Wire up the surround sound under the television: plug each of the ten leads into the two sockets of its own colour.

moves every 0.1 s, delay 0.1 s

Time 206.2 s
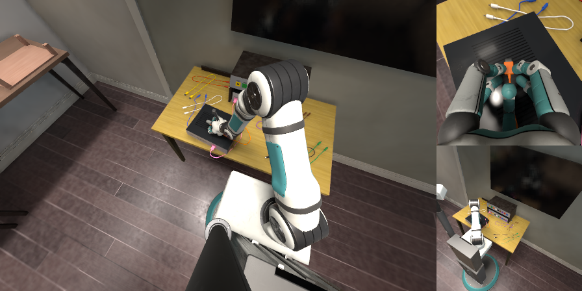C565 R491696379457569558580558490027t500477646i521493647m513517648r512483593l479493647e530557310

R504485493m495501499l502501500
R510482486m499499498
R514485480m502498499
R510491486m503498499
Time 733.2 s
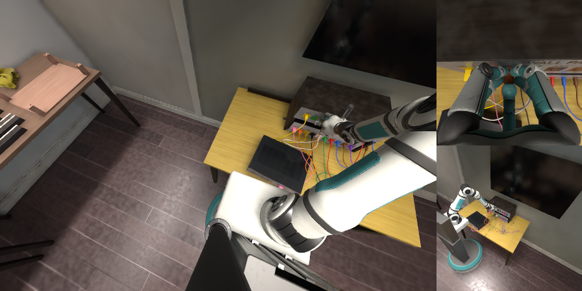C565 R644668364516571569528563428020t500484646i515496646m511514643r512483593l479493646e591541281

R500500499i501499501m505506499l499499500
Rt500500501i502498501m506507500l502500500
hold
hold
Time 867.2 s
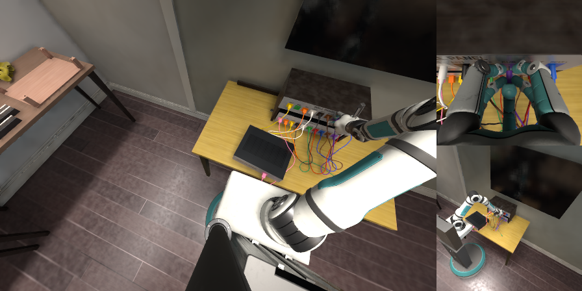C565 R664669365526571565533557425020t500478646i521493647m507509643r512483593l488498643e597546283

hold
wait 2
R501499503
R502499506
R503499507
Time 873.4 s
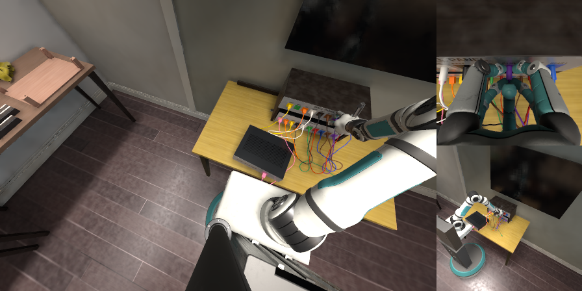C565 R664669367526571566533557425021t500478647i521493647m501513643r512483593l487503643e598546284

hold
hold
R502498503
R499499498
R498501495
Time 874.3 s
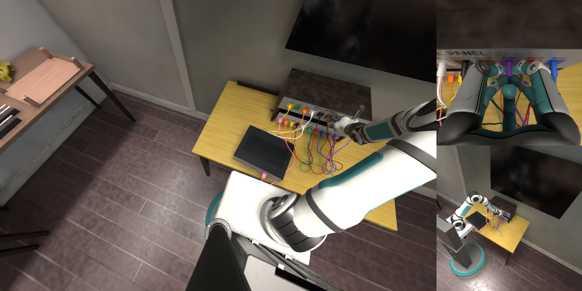C565 R663670364527570567533558426019t500478647i521493647m506506643r512483593l492497643e598546282

hold
Rm501502499l497499499
Rm505506500l492497500
Rm505506500
Rm505506500l492497500
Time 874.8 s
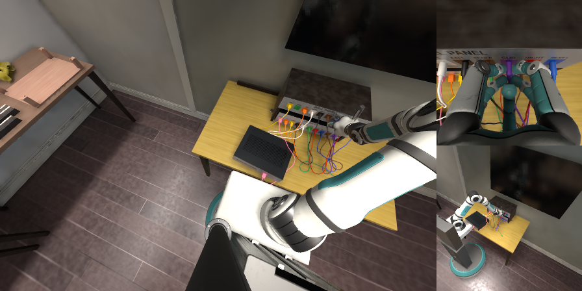C565 R663670364527570567533558426022t500478647i521493647m509510642r512483593l487495643e598546282

Rm503505502l495499502
Rm500502503l498500503
Rm498499502l502501502
Rm498498502l502501502
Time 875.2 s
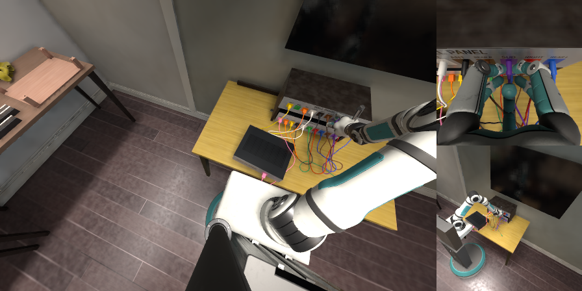C565 R663670364527570567533558426025t500478647i521493647m511514645r512483593l483494646e598546282

Rm499499501
Rm499500501
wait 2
R496487491500501500500
R492475482500504501500
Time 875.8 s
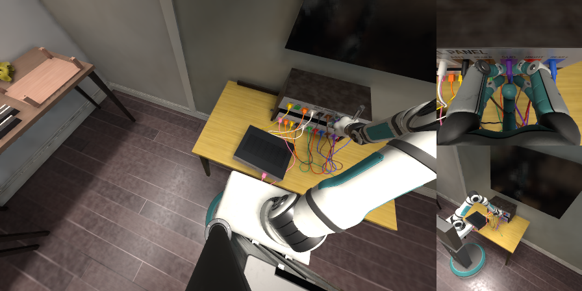C565 R663670363527570566533558426024t500478647i521493647m509513646r512483593l484495647e596544281

R485476473498513505500
R480485469495521509500
R479494473494522509500
R480500478494521508500
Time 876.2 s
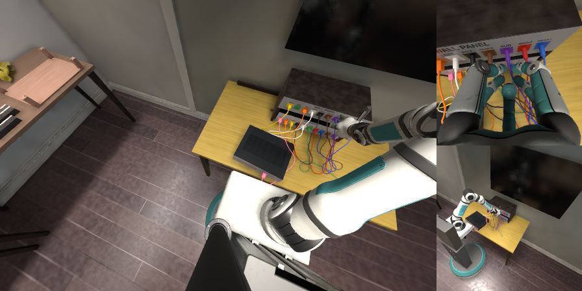C565 R656661352534575557511557418024t500478647i521493647m509513646r512483593l484495647e585535273

R484503484495516506500
R489503489496512504500
R490503491497510504500
R490504491497510504500
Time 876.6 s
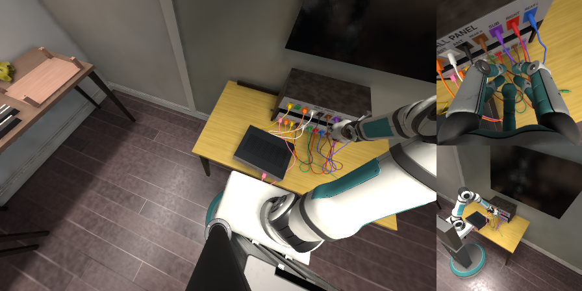C565 R650662345539582543487551415024t500478647i521493647m509513646r512483593l484495647e580533272

R491505491497511503500
R491506492497512503500
R490507492497514502500
R488510489496518503500
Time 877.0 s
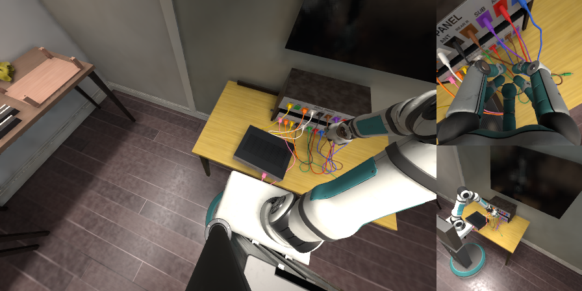C565 R646665341541585532470546416024t500478647i521493647m509513646r512483593l484495647e578533274

R484514486495522504500
R477520483494526506500
R472523479493527507500
R469522474495524505500
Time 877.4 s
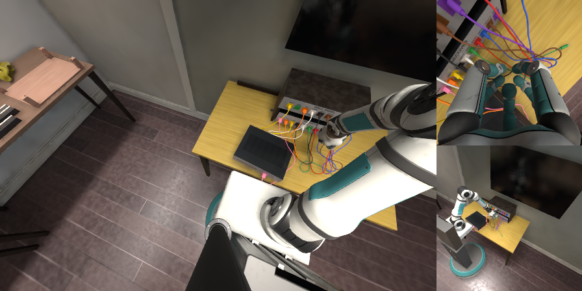C565 R638672334542590510439536429024t500478647i521493647m509513646r512483593l484495647e577535279

R468519470496519503500
R472512471498511502500
R478507477499505501500
R489503487
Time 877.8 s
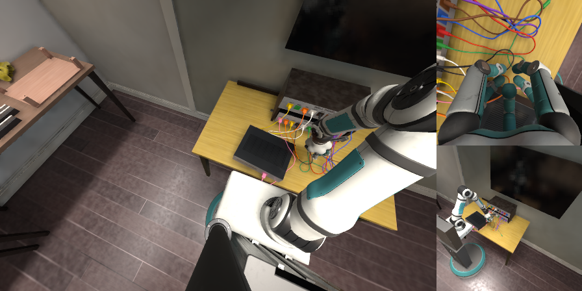C565 R626680322539592496423530444024t500478647i521493647m509513646r512483593l484495647e574534280

R497501495500500501500
hold
hold
hold
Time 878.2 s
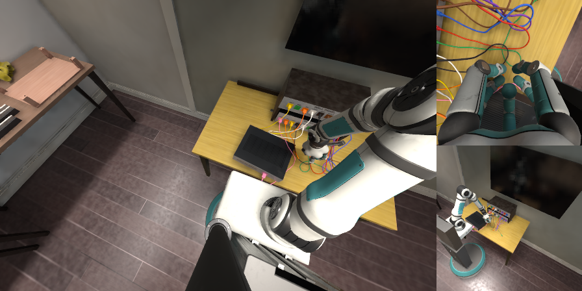C565 R624680320539592496422530444024t500478647i521493647m509513646r512483593l484495647e574534280

hold
B500497500
B498490500
B495480500
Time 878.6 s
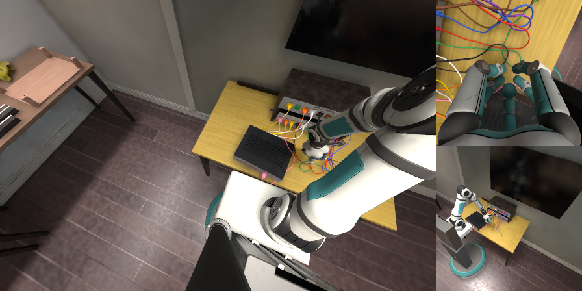C565 R624680320539592495422530444024t500478647i521493647m509513646r512483593l484495647e575534279

B493470500
B491461500
B489453500
B488448500
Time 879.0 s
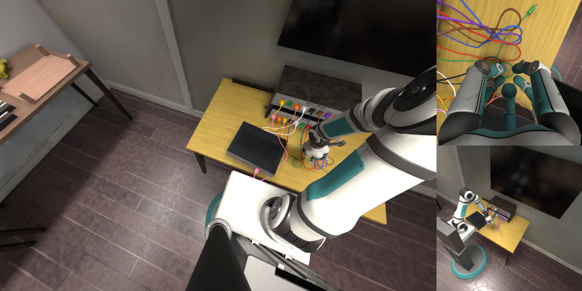C565 R624680320539592496422530444024t500478647i521493647m509513646r512483593l484495647e575534279

B487444501
B486441501
B486440500
B486441500
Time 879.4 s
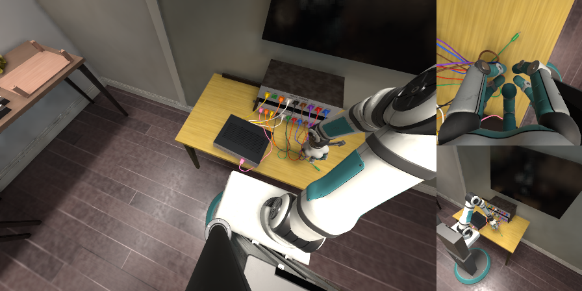C565 R624680320538592496422530444024t500478647i521493647m509513646r512483593l484495647e574534280

B487444500
B488448500
B489454500
B490461500
